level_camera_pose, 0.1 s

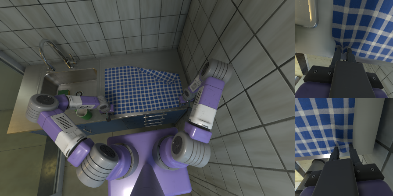R 279 958 377, 0 100 0, 98 0 22, 34. L -282 958 300, 0 100 1, 99 0 16, 21. Camera 972, 0 91 41, 100 0 0
R570740344500600500598500522034 L430740325500600501599500516021

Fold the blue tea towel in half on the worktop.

R568740344500600500598500522026 L431740325500600500599500516014
